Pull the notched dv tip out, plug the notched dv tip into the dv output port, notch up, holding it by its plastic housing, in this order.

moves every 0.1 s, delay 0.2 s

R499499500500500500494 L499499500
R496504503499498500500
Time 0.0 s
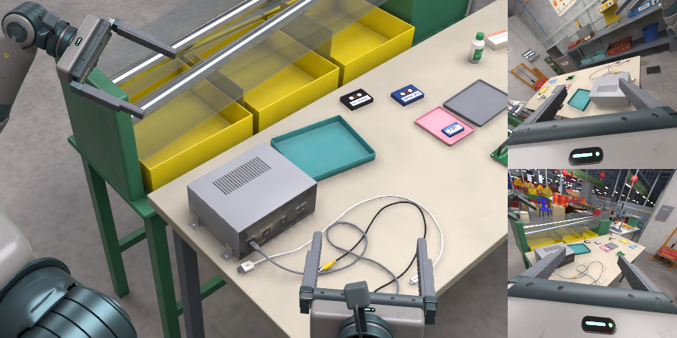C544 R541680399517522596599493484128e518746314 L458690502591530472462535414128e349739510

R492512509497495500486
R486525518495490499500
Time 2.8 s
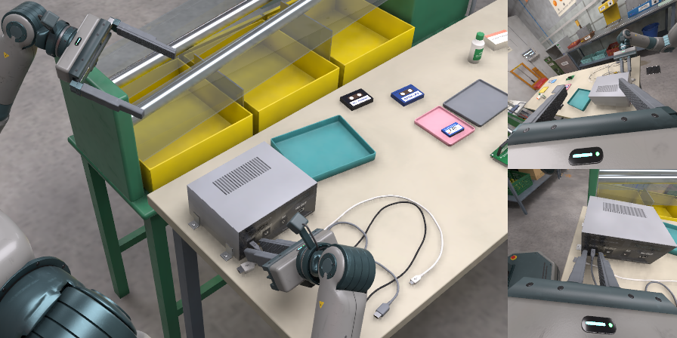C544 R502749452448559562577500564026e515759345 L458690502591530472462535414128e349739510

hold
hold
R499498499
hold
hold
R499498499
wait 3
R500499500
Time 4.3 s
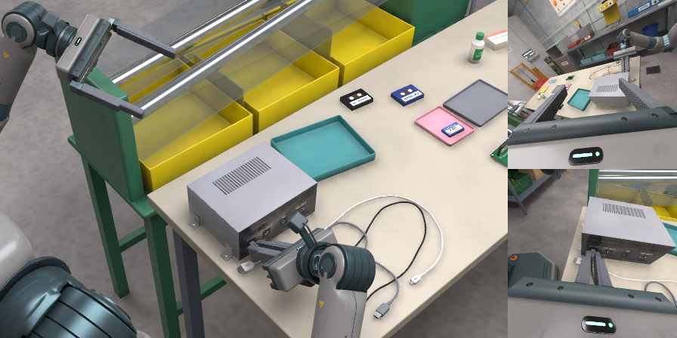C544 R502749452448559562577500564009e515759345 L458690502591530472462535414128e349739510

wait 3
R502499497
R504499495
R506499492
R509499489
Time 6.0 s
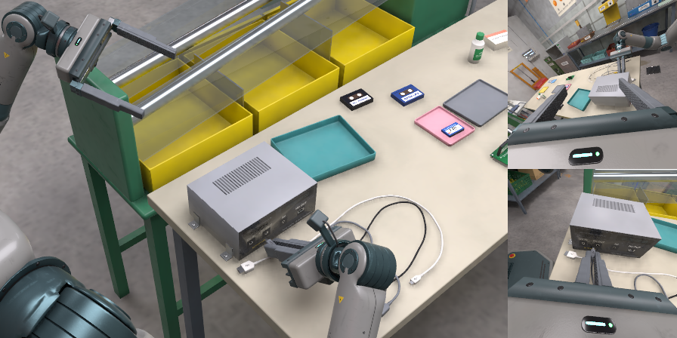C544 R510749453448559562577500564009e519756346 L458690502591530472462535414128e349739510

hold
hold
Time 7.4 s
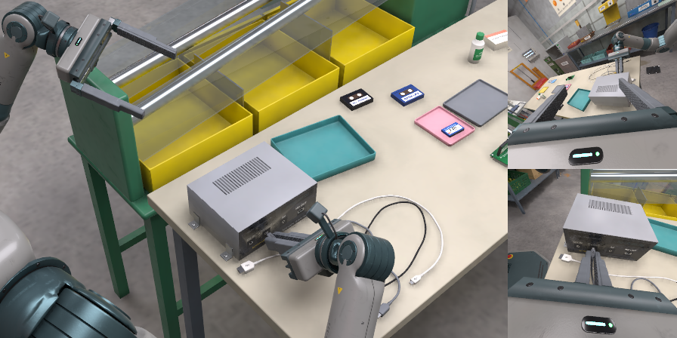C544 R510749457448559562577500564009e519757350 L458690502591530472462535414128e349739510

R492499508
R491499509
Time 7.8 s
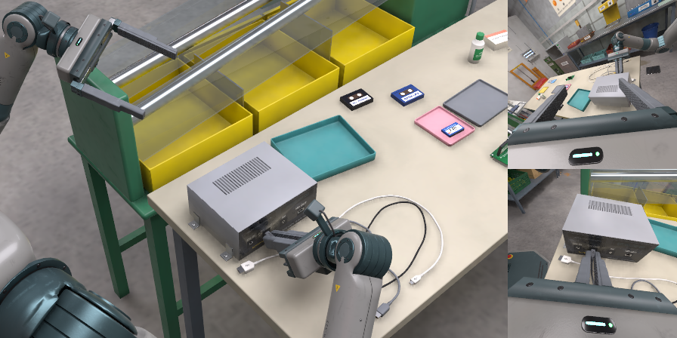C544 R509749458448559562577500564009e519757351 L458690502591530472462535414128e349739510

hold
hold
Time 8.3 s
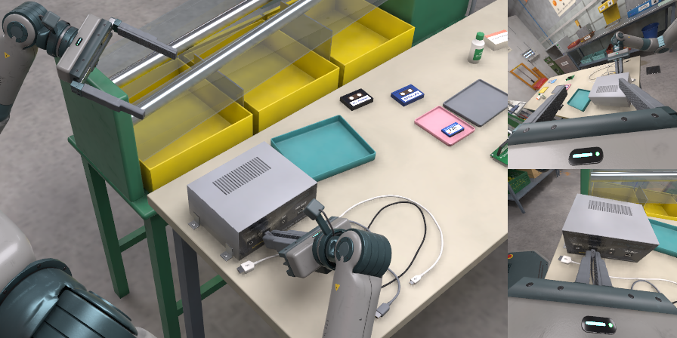C544 R509749458449560562577500564009e519757352 L458690502591530472462535414128e349739510

R501499497
hold
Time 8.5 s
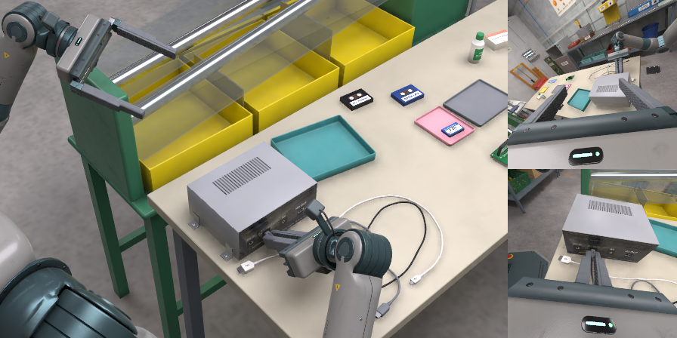C544 R509749458448559562577500564009e519757351 L458690502591530472462535414128e349739510

hold
hold
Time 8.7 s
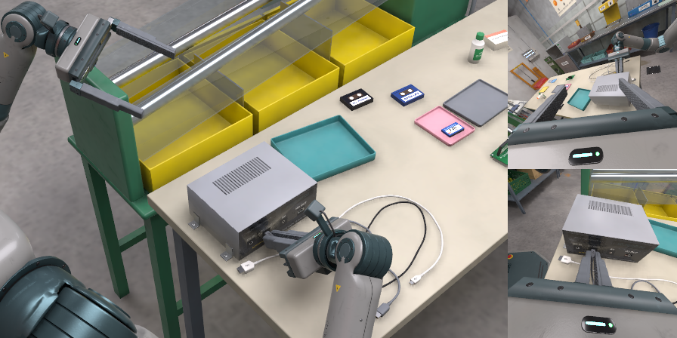C544 R509749458448559562577500564009e519757351 L458690503591530472462535414128e349739510

hold
hold
R500499499 B500500500
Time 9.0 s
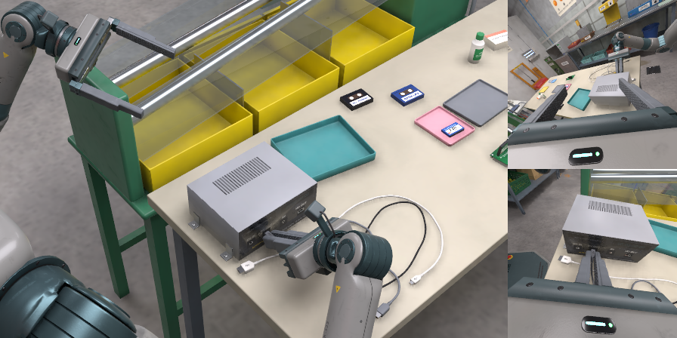C544 R509749458448559562577500564009e518757350 L458690503591530472462535414128e349739510

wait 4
R499499499
hold
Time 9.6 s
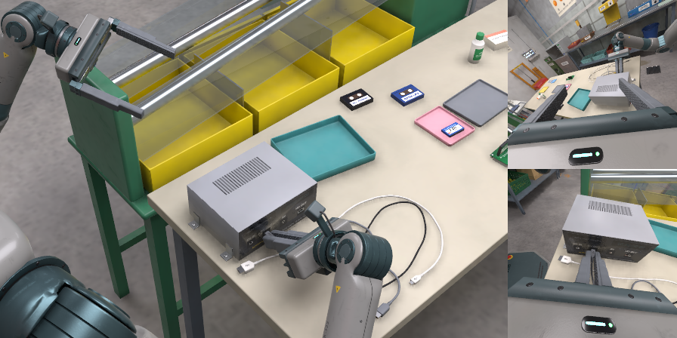C544 R509749458448559562577500564009e518757350 L458690503591530472462535414128e349739510

hold
R499499499500500500514
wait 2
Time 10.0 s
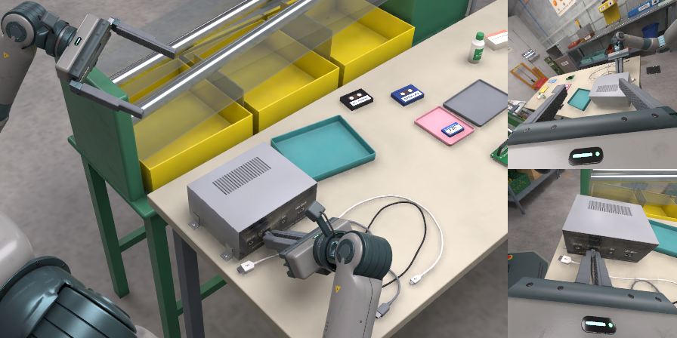C544 R509749458448559562577500564009e518757350 L458690503591530472462535414128e349739510

hold
R501498498
R505492493
R511484486500500500518
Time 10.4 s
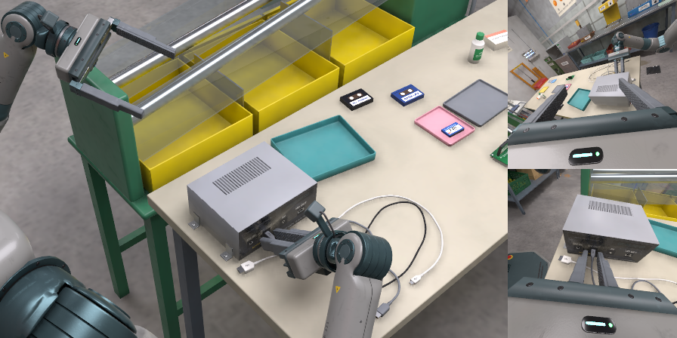C544 R509749458448559562577500564023e518757350 L458690503591530472462535414128e349739510

R517473478
R522465472500500500531
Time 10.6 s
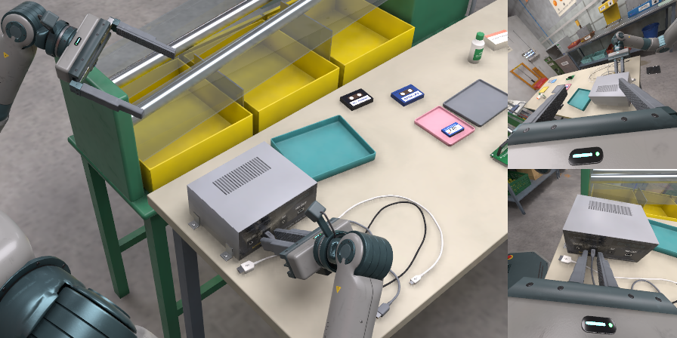C544 R510748457448559562577500564023e519756350 L458690503591530472462535414128e349739510

R524460469
R524460469500500500511e521477488
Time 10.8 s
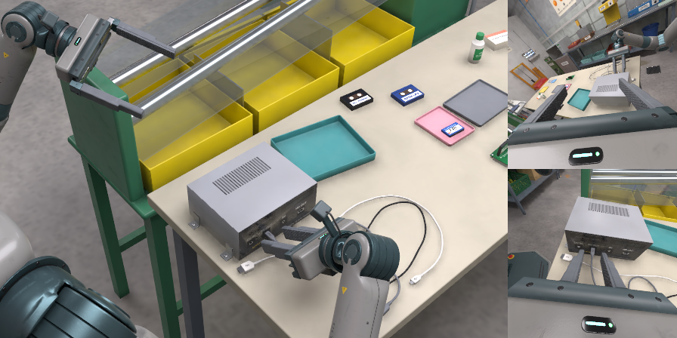C544 R511746455448559562577500564041e521754348 L458690503591530472462535414128e349739510

R521465473
R516472479
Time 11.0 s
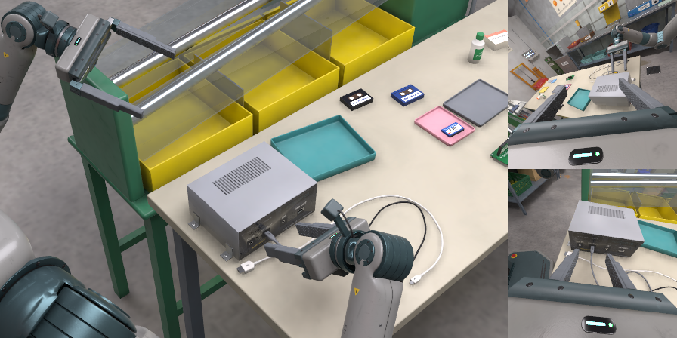C544 R516739450448559562577500564066e525751345 L458690503591530472462535414128e349739510

R509482487
hold
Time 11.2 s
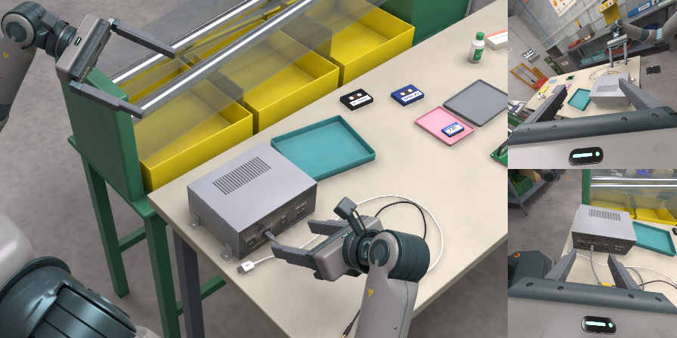C544 R520733445448559562577500564077e528747343 L458690503591530472462535414128e349739510

hold
hold
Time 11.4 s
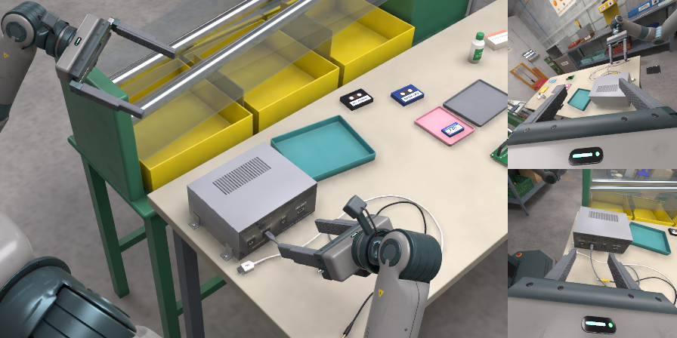C544 R522730442448559562577500564077e529745342 L458690503591530472462535414128e349739510

hold
hold
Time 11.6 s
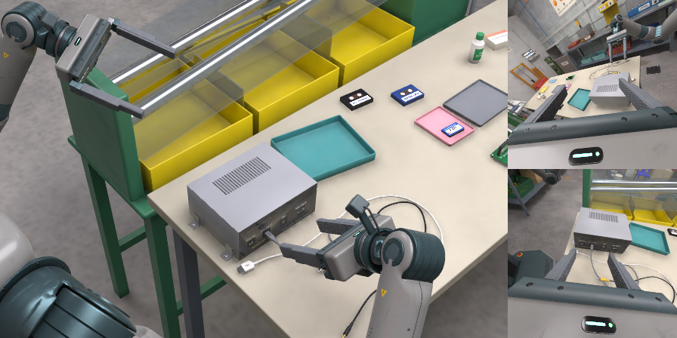C544 R522729442448559562577500564077e530745342 L458690503591530472462535414128e349739510

hold
hold
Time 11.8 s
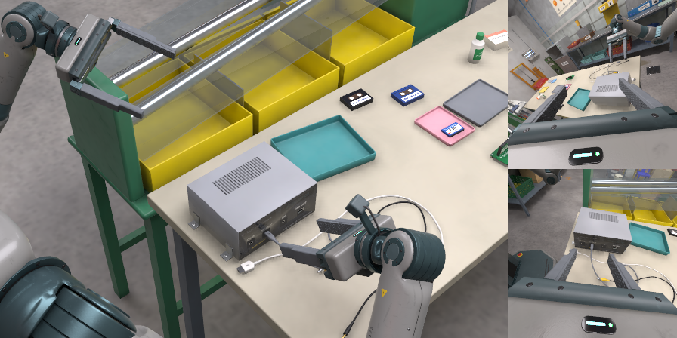C544 R522729442448559562577500564077e530745342 L458690503591530472462535414128e349739510

hold
hold
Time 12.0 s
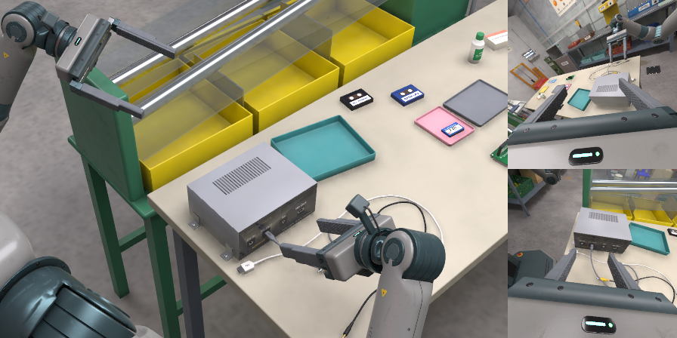C544 R523729442448559562577500564077e530745342 L458690503591530472462535414128e349739510

hold
hold
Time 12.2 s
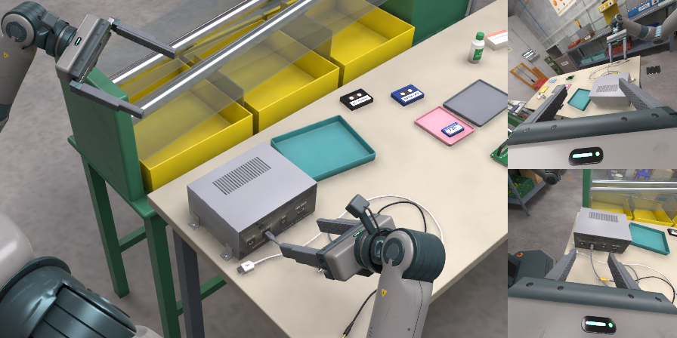C544 R523729442448559562577500564077e530745342 L458690503591530472462535414128e349739510

hold
hold
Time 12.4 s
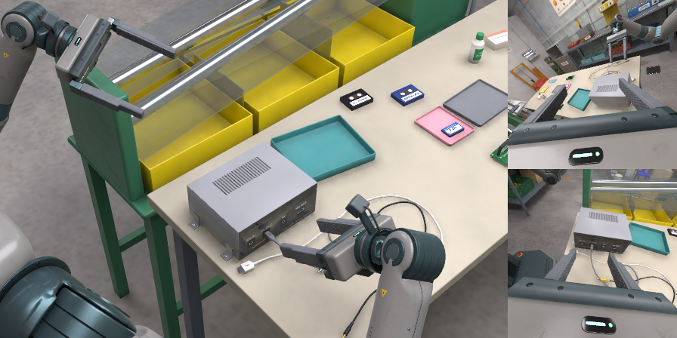C544 R523729442448559562577500564077e530745342 L458690503591530472462535414128e349739510

done
